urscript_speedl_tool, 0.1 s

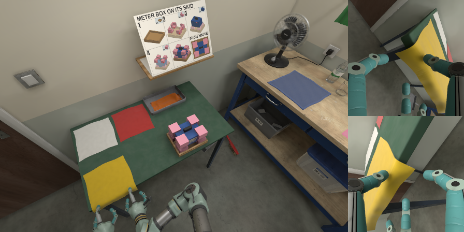R -236 1019 189, -44 45 77, 22 89 -40, 74, tips 0 -45 147, 39 23 147, -39 22 147. L -388 1019 101, -44 45 77, -22 -89 40, 74, tips 0 45 147, 39 -23 147, -39 -22 146. Base. Camera 993, 0 81 59, 100 0 0

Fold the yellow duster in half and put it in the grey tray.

speedl(in_tool([-0.006, -0.006, 0.025, 0.13, 0.01, -0.01]), a=5) # right
rq_move(122) # right
set_thumb([0.000, 0.000, 0.000]) # right
set_index([0.000, 0.000, 0.000]) # right
set_middle([0.000, 0.000, 0.000]) # right
speedl(in_tool([-0.007, 0.007, 0.020, -0.12, 0.01, 0.01]), a=5) # left
rq_move(121) # left
set_thumb([0.000, 0.000, 0.000]) # left
set_index([0.000, 0.000, 0.000]) # left
set_middle([0.000, 0.000, 0.000]) # left
set_base([0.000, 0.000, 0.00])
